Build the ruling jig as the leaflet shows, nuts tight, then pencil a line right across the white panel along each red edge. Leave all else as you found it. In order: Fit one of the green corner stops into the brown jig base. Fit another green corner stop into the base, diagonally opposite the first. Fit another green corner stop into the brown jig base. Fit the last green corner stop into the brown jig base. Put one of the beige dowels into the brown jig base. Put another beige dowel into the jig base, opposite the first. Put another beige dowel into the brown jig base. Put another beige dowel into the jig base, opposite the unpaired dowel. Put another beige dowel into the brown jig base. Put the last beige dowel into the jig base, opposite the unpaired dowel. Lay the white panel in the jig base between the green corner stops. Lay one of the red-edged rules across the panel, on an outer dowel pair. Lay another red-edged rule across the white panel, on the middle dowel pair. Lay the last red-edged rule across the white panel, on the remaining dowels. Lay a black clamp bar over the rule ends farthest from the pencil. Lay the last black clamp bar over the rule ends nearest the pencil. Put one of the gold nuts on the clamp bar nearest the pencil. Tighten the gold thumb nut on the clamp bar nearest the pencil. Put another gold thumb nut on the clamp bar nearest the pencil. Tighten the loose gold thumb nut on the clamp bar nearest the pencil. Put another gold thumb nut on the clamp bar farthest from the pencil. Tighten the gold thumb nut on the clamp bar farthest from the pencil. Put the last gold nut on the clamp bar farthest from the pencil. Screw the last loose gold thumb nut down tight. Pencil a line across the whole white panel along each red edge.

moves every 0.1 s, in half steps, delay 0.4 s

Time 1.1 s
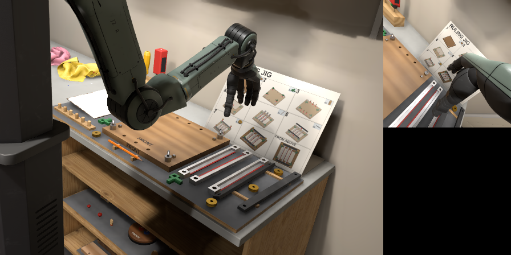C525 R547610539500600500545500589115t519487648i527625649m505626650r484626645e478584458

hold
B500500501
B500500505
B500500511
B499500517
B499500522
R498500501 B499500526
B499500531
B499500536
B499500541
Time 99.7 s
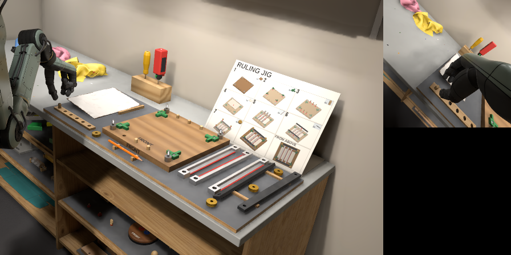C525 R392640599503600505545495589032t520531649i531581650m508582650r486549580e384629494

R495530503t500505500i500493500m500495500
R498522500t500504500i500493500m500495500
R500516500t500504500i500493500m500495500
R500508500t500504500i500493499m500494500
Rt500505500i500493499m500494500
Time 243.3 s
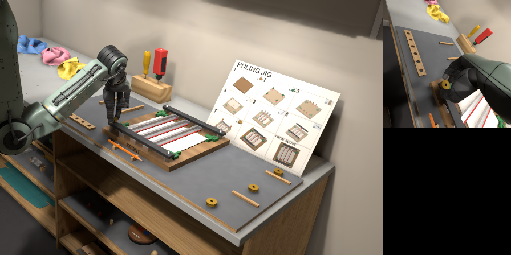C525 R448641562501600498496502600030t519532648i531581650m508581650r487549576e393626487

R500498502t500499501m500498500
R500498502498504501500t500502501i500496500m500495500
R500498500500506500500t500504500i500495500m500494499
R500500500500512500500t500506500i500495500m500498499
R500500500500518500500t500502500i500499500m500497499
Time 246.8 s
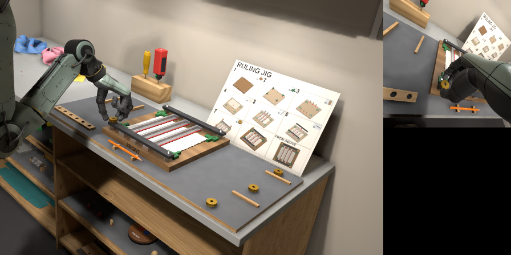C525 R448640562498600499583502556028t520533648i531580650m508580650r487550567e388626480

R500502498502428500500t500499501m500501500r500499507
R502502500500426500500r500499507
R502504500500418502500r500499506
R502504500500422502500t500499500
R502502499500456502500
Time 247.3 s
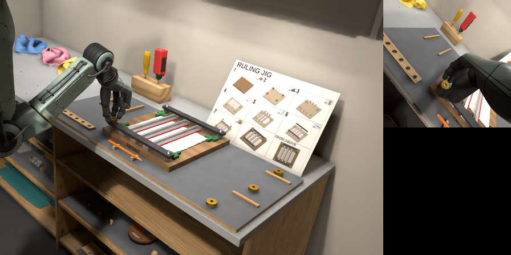C525 R448640562499600499532501595029t520532648i531580650m508581649r487549572e388626482

hold
hold
R500500500500500500500
hold
hold
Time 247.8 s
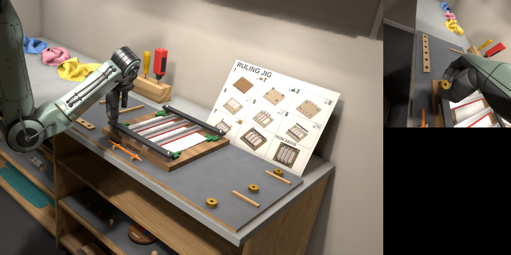C525 R449641562500600499475501597031t519531649i531581650m508582650r487548579e400626491

hold
R498500500498504500500t500501500i500501500m500499500
R500500502498506500500t500504500i500497500m500495500
R500500502500512500500t500505500m500495500
R500500500500518500500t500505500i500496500m500495500
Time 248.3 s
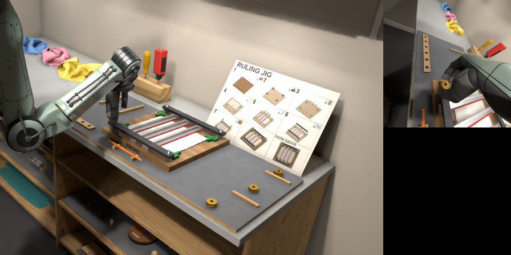C525 R449641562500600499475501597031t519531649i531581650m508582650r487548579e400626492

R499500498500530500500t500499500i500496501m500499500
R500502500500546500500t501503499i499500500m500498499
R498502500500562500500t501508498i499498499m500495498r500500498
R498500500500572498500t501512497i499496498m500494497r500500496
R498498500500572498500t502512497m500494498
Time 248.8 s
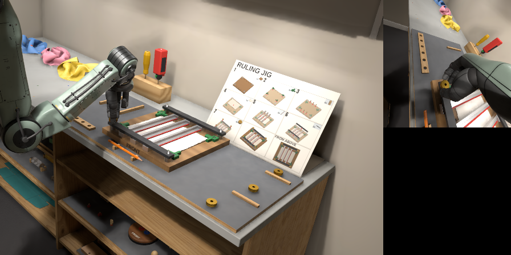C525 R449641562500600498487502599024t519534649i531578650m508578651r487548579e398626491

R498498500500570498500i500495499m500493498r500500496
R500498502500568498500r500500497
R500500502500568498500r500500497
R500498500500568498500r500501497
R500498502500568500500
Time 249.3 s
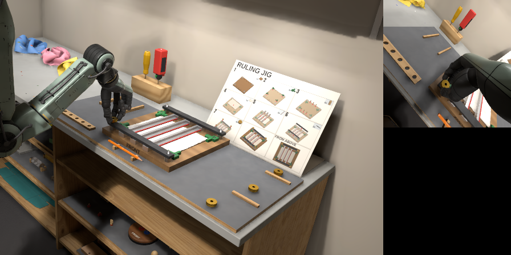C525 R448641562498600498546502589022t519536648i530577649m508577650r487548576e388626482

R500500502500568500500r500501497
R500500502500572500500
R500498502500578500500r500501497
R500498502498560500500
R500498502498526500500
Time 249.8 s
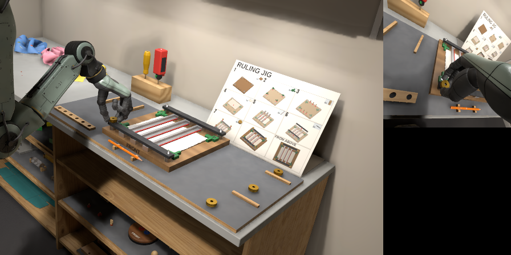C525 R448641562498600500590502543021t519536648i531577650m508576650r487549571e388626479

Rr500502499
hold
Rt502509498i499497499m500494497
R500500500500498500500t501504499i500499500m500497499r500499500
R500498500500492500500t499500500i501500500m500500501
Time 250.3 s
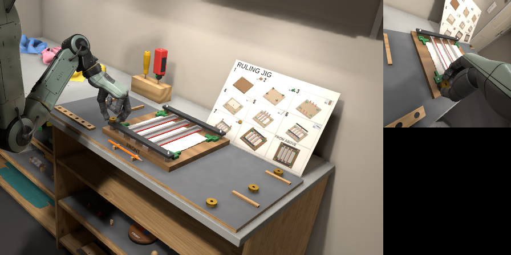C525 R448641562499600501600501497021t519536648i531576650m508576650r487550568e392626488

R500498500500478500500t500499500i500501500m500501500
R500498500500460500500
R500496500500446500500t500499500i499501500m500501500
R500496500500436500500t500499500i500502500m500502500
R498496500500430500500t500498500i500503500m500503500
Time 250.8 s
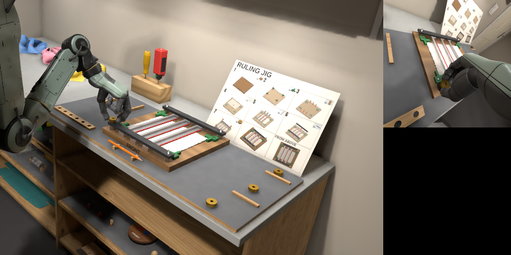C525 R448641562499600501600501502023t519535648i532577650m508577651r487551567e392626488

R499498498502430500500i500502500
R500500498502432500500r500498506
R502500499502434500500m500501499r500498509
R502500499500432500500r500498509
R500500500500430500500t500499500r500499506
